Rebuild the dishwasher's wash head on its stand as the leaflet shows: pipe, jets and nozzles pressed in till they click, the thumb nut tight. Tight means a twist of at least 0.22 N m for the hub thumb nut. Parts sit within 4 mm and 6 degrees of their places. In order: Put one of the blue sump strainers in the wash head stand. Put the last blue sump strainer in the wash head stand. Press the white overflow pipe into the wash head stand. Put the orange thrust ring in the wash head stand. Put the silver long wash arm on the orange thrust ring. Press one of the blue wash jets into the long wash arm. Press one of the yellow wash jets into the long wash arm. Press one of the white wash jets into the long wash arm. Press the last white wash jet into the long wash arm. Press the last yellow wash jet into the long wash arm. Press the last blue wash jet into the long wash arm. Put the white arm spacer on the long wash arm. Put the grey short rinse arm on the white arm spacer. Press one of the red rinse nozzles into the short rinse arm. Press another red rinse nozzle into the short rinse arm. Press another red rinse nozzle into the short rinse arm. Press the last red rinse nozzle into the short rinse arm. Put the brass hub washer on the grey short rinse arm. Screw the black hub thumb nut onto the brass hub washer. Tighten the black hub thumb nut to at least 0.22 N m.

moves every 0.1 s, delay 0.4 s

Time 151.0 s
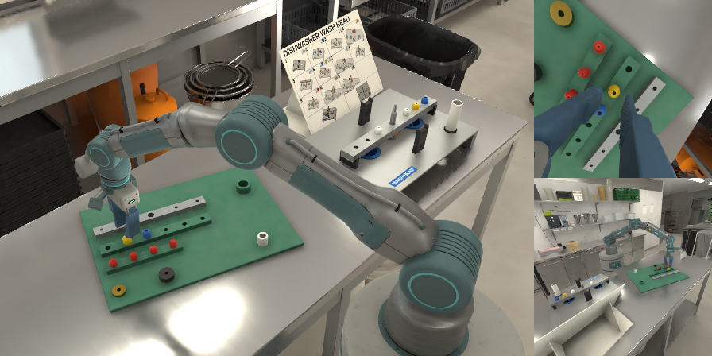C540 R413742495492599508431489572033e497640451

R499506498
R498514496
R498518496
R500517497
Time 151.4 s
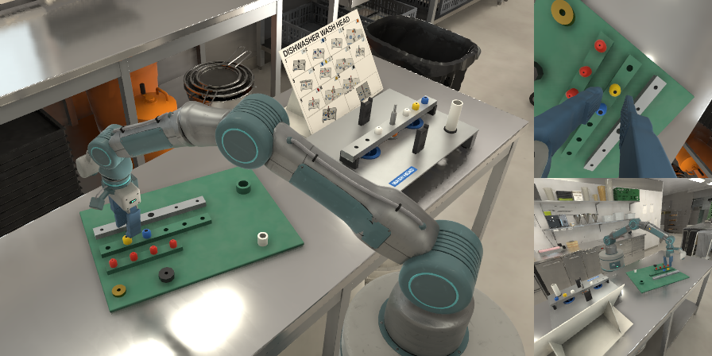C540 R414742495492599508431489572033e497640451

R502512498
R504509497
hold
hold
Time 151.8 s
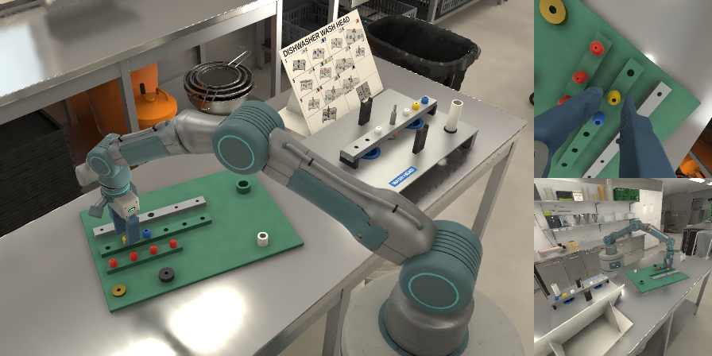C540 R412748494493599508431489572033e495643451

hold
R502499500500500500467
hold
hold
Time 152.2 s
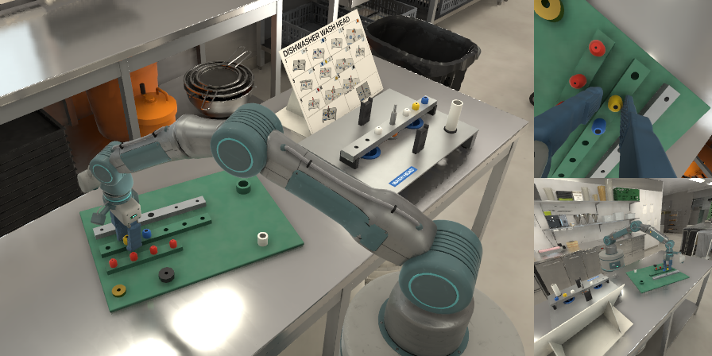C540 R413752494492599508431489572033e494645451

R501498499
hold
hold
R502495500
R502490500
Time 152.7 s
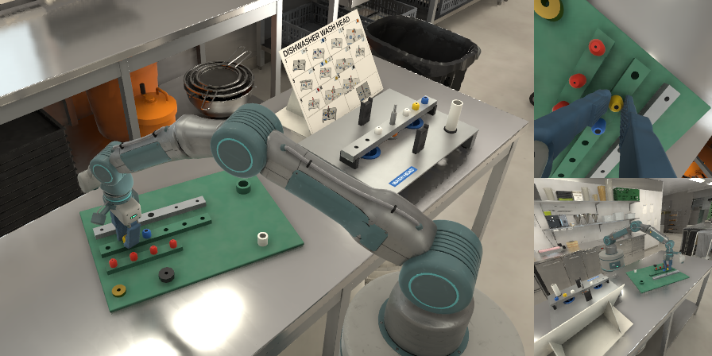C540 R413752494493599508431489572020e494645451

R502486499
R501485499
R501488499
hold
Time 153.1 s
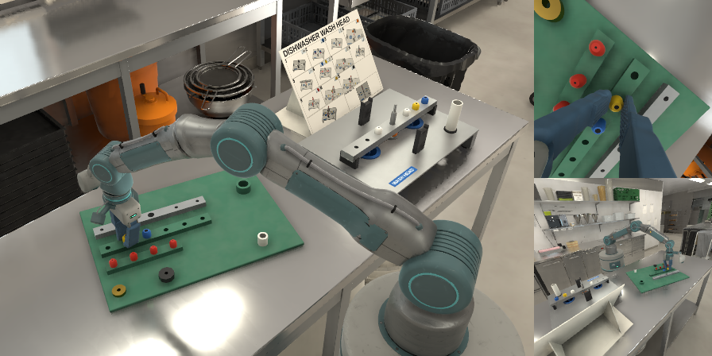C540 R413751494493599508431489572020e494645451

hold
hold
R507489502
R514480506
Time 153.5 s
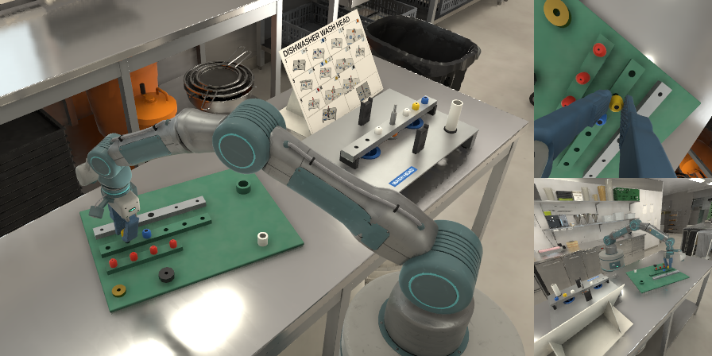C540 R413746494492599508431489572020e495642450

R526475512
R537477517
R544478522
R547481523
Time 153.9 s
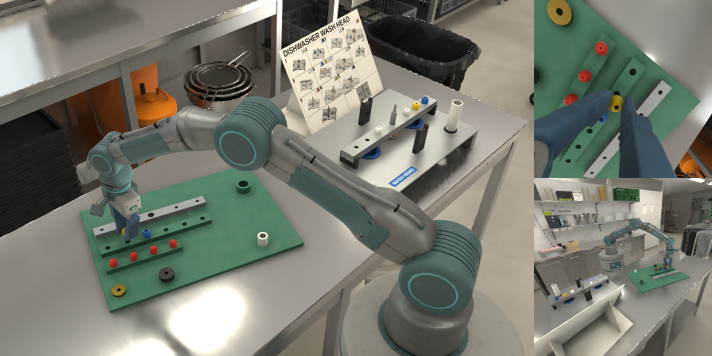C540 R414744494492599508431489572020e496641450

R548484523
R548486523
R548487523
R548488523
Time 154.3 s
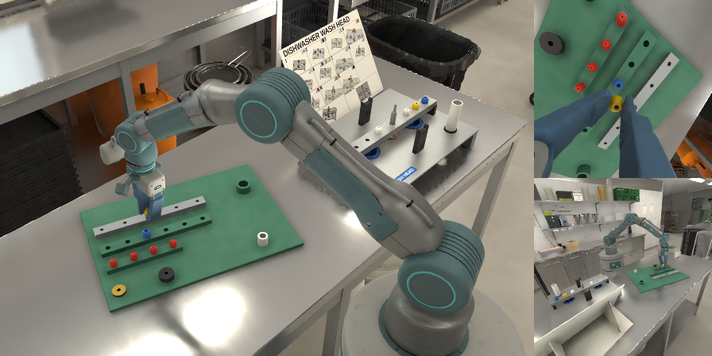C540 R430735502492599508431489572020e506628453

R549488524
R549489524
R549490524
R549491523501500500500
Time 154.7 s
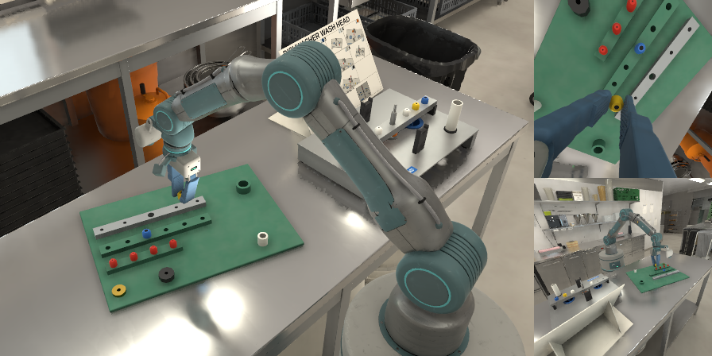C540 R450730512492599508431489572020e518617456

R549491523
R549492524
R550493524
R550493524
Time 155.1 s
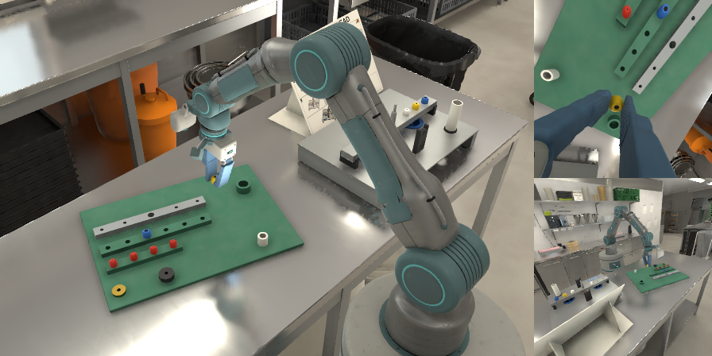C540 R470726523492599508431489572020e529610460

R549493524
R548493524
R549495524
R549496523
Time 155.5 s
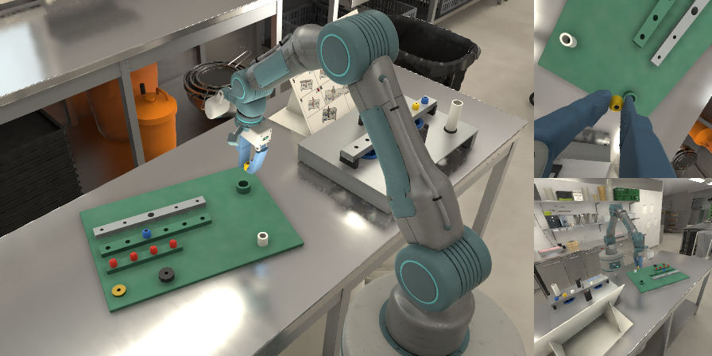C540 R489724532491599509431488571020e540605463

R549496523
R549496524
R549496524
R548497524501500500500
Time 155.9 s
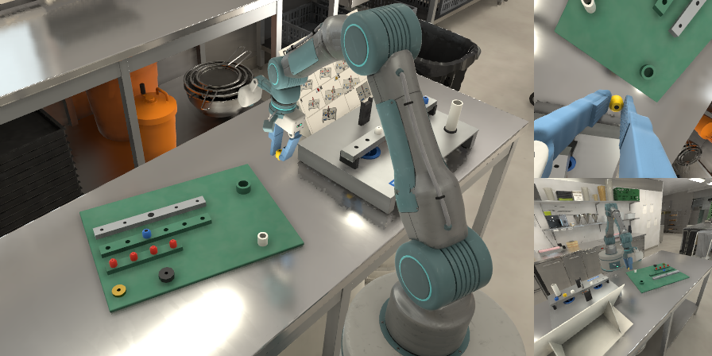C540 R512721544491599508431488571020e550603466

R548498523
R549499523
R548499524
R548501524
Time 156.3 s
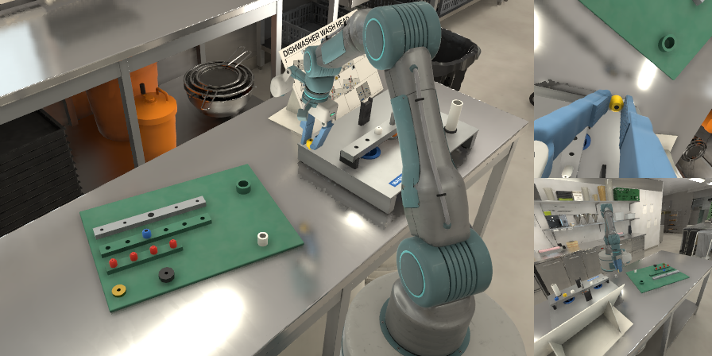C540 R533720554491599509431488571020e560604471

R548503523
R546504522
R539505519
R531506515
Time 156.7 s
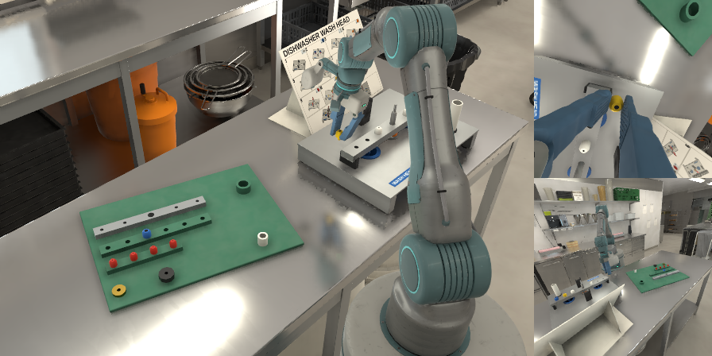C540 R554720564491599509431487571020e569607477

R520505509501500500500
R511503504
R504501501
hold
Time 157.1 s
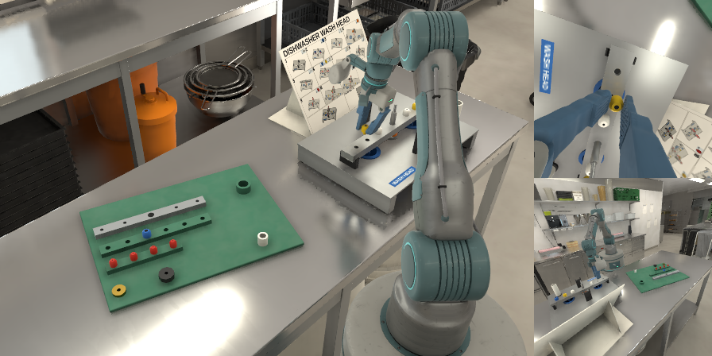C540 R572723574491599509431487571020e578612483

hold
hold
hold
hold
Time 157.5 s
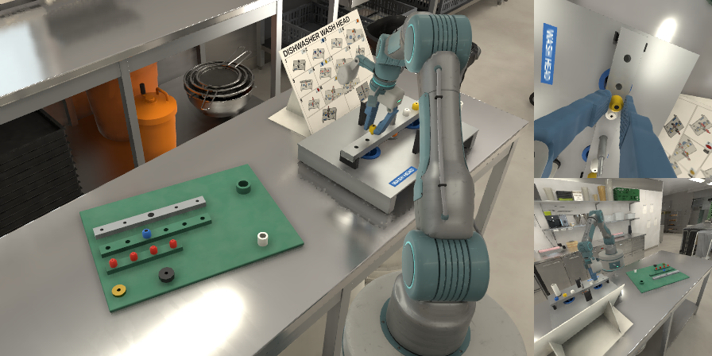C540 R577724576491599510431487571020e581615486

R499498498
R498499497
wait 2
R499498499
hold
R498498498
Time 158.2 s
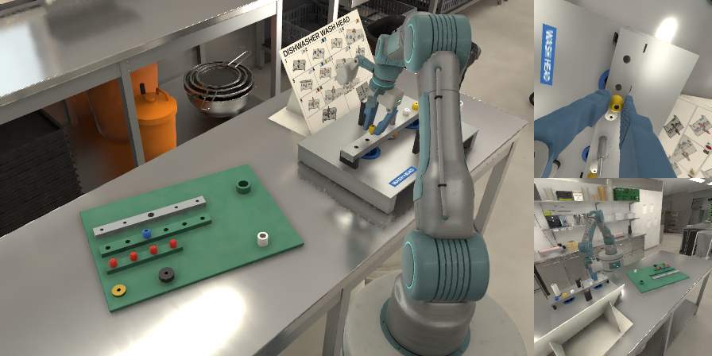C540 R576725576491599510431487571020e581615486

R495499494
R492500492
R492501492
R495501494
R498502497
R499503498
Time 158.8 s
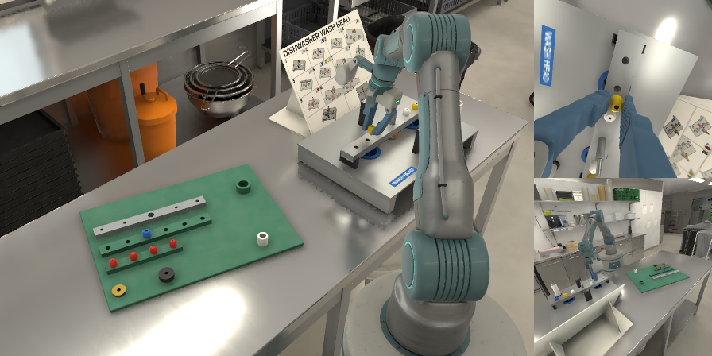C540 R575725575491599510431487571020e580614485

R499504498
R499504498
R500505498
R500506499
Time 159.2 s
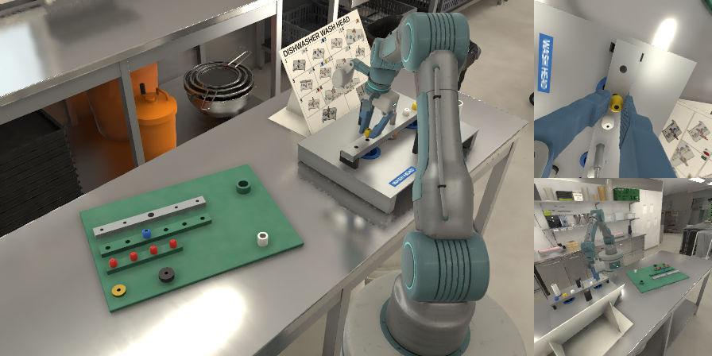C540 R573726573491599510431487571020e579614485

R500506499
R499504499
R499503498
R499503499
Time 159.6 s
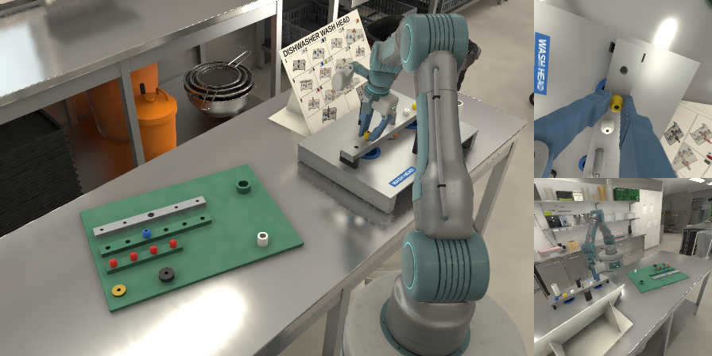C540 R573728573491599509431487571020e579615485

hold
hold
R499499499
R499495499
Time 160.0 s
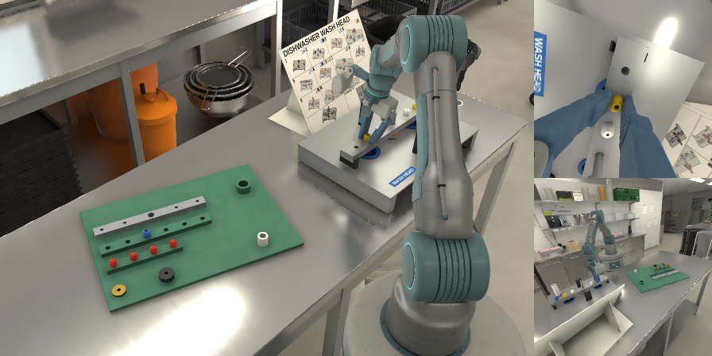C540 R573730573491599510431487571020e579615486

R499494499
hold
hold
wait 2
R500499499
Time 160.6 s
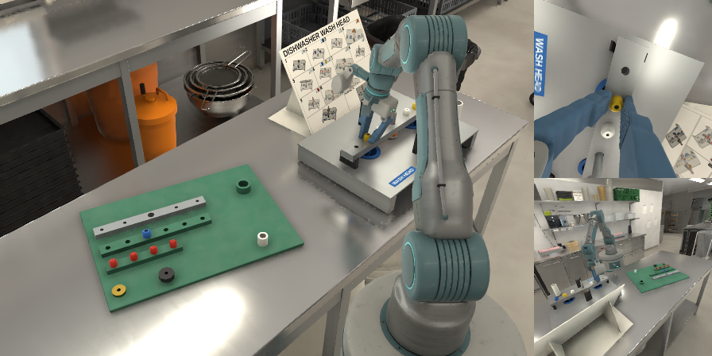C540 R573730573491599509431487571020e579615486

R500501499500500500514
R499501499500500500513
hold
hold
R500497498
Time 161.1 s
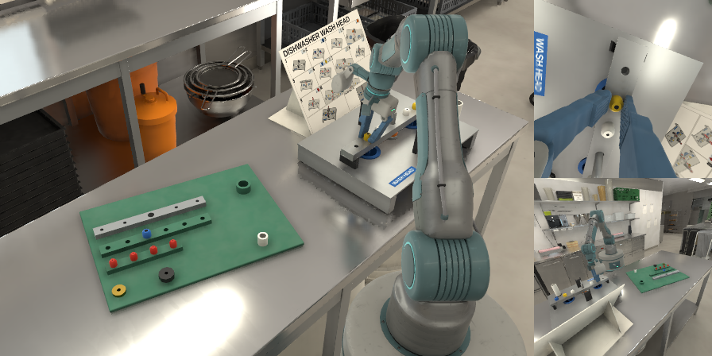C540 R573730573491599509431487571020e579615486

R499489499
R497480499
R491477496
R484479491
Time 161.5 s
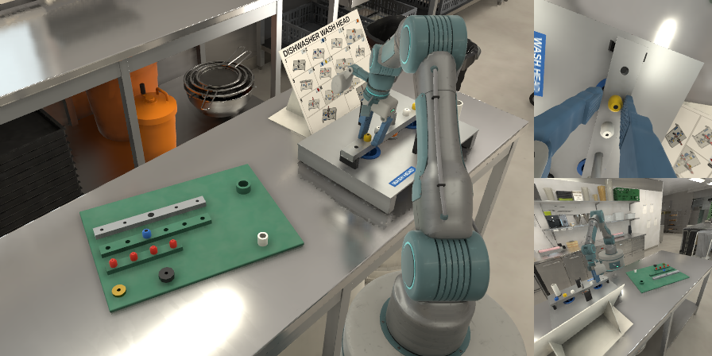C540 R573730573491599509431487571033e579616486

R471484484
R459490478
R452495475
R450499474
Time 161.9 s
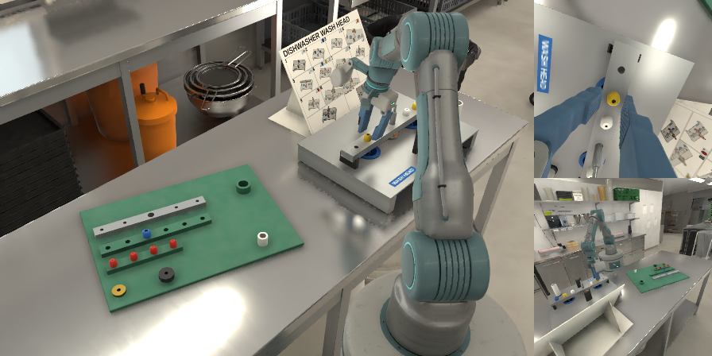C540 R572724573491599509431487571033e578613484

R450503474499500500500
R449504473
R449506473
R450506473500500500500
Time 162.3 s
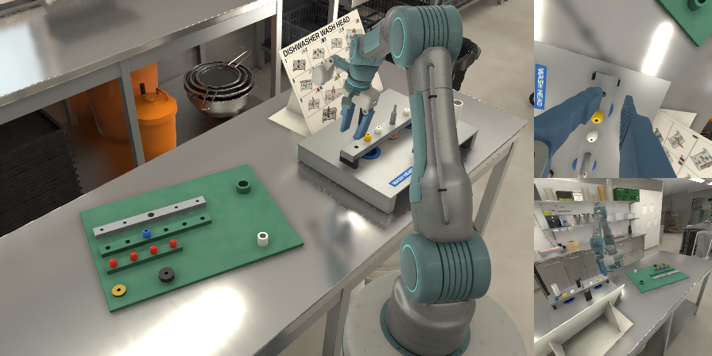C540 R556720565491599510431487571033e571607477

R450507474
R450507474
R451508474
R451508474
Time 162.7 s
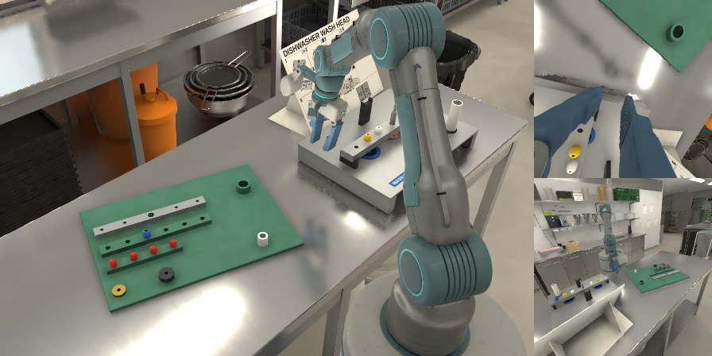C540 R534722555492599509431488572033e561605473

R451509474
R451509474
R451509474499500500500
R451509474
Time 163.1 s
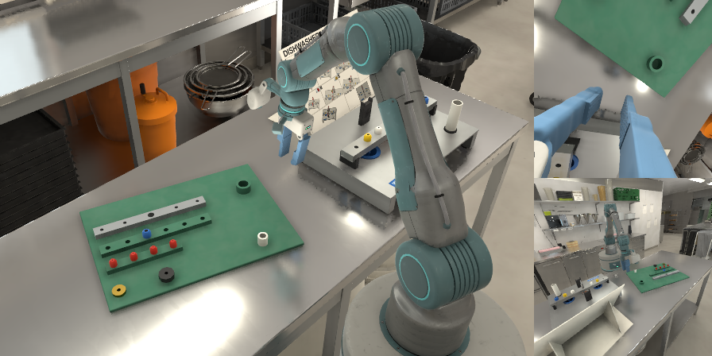C540 R515725545492599509431488572033e551605469

R451509475
R451509475
R451508474
R452508474
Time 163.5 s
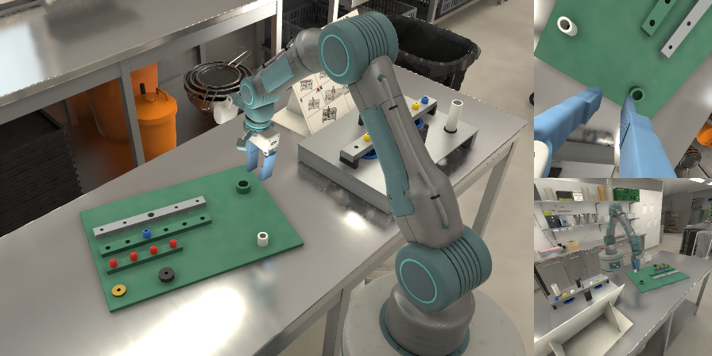C540 R491730533492599508431489572033e540608466

R452508474
R452508475
R452508475
R452508475
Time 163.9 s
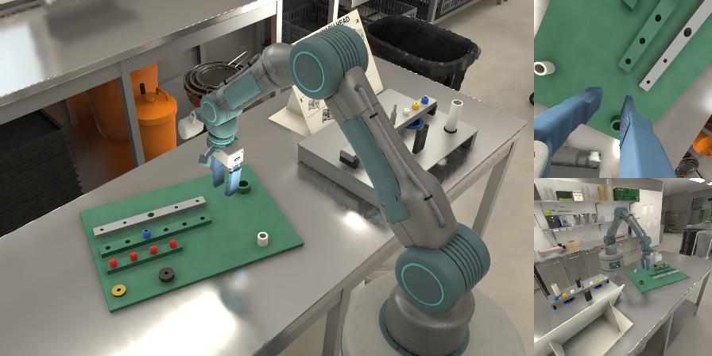C540 R469734523493599508431489572033e527613463

R453506475500500500500
R456505476
R464504481
R474502486
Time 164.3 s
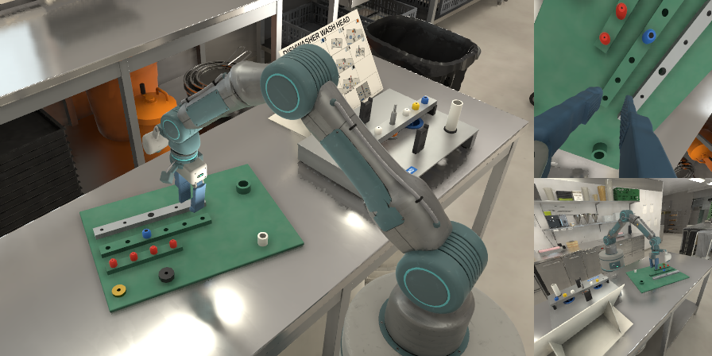C540 R448738512493599508431489572033e515621459

R486500492
R494499496
hold
R500498499
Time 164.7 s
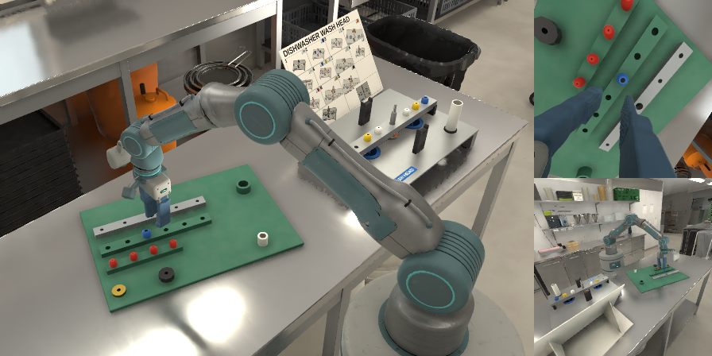C540 R431741504494600508431490572033e504631454

R501498499
hold
hold
hold
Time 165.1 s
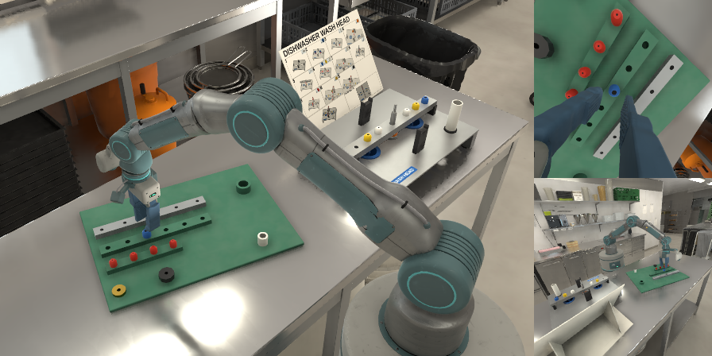C540 R424742501493599508431490572033e502633454

R503499500
R504498501
hold
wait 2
R499507497
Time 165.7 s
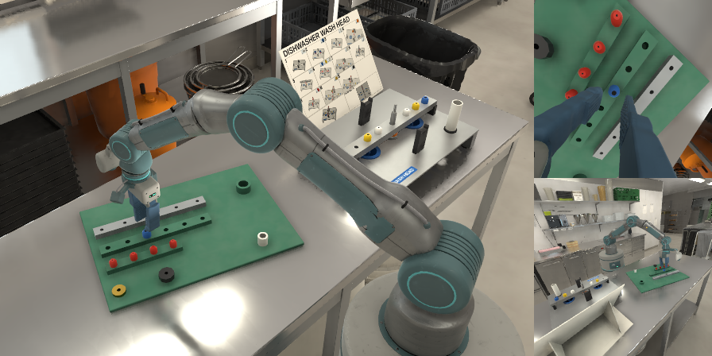C540 R424742501493599508431490572033e502633453

R498515495
R498519495
R500516497
R502513498
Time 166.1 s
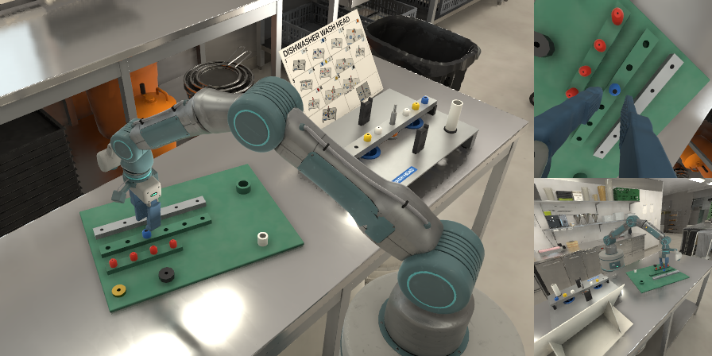C540 R425742501493599508431490572033e503633454

R504509498
hold
R502500499
hold
